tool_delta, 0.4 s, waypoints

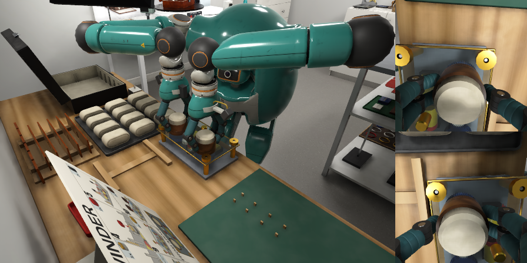R -64 408 635, 1 100 1, 74 -1 67, 48, tips 0 -33 145, 12 33 146, -12 33 146. L 16 408 543, 1 100 1, -76 1 -65, 49, tips 0 33 144, 12 -33 146, -12 -33 146. Base. Camera 1291, 0 57 82, 100 1 0

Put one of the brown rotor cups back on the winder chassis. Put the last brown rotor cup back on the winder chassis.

R500500500501500500505t500497500i500503501m500503500 L500500500499500500505t500503500i500496500m500496500 B500500500
